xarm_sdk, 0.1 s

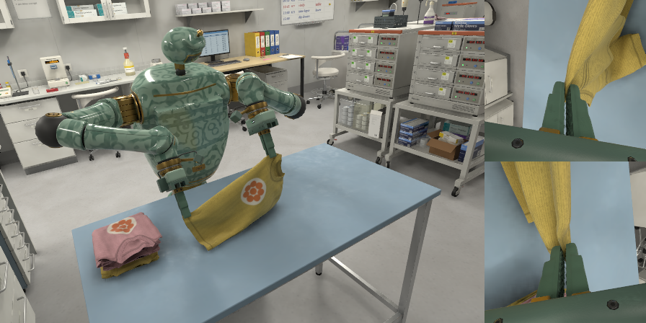R 577 -216 109, 50 1 -86, 86 -6 50, 5. L 592 68 211, 46 1 -89, -89 6 -46, 4. Base. Camera 1301 -435 606, -79 45 -43, 52 85 -7
right.set_servo_cartesian([576.8, -216.1, 108.9, 149.9, -2.1, 87.3])
right.set_gripper_position(36)
left.set_servo_cartesian([591.6, 68.4, 211.1, -152.7, 1.8, -92.7])
left.set_gripper_position(35)
base.move(0.0, 0.0, 0.0)

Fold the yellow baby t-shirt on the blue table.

right.set_servo_cartesian([577.1, -212.5, 106.1, 148.5, -2.7, 86.4])
right.set_gripper_position(50)
left.set_servo_cartesian([599.0, 77.1, 198.1, -150.1, 2.6, -93.1])
left.set_gripper_position(52)
